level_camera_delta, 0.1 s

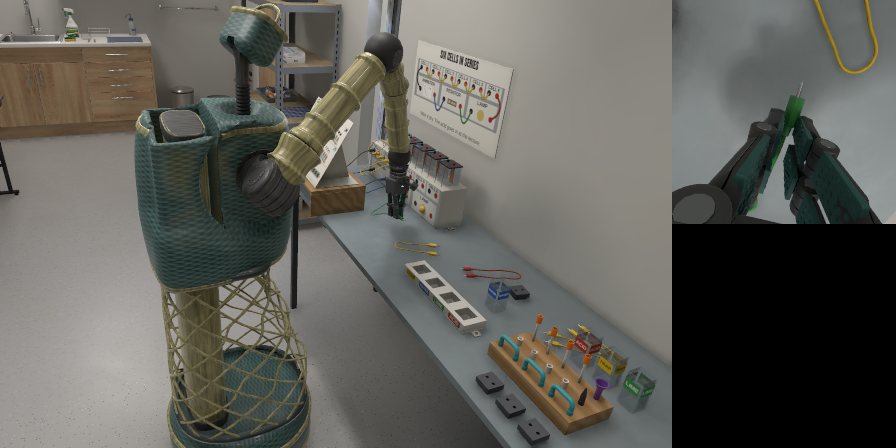R 279 878 1795, 4 100 -6, -80 -1 -60, 12. Base. Camera 957, 2 46 89, 100 -5 0

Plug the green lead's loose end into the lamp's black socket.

R505498525500471500488 B500500500
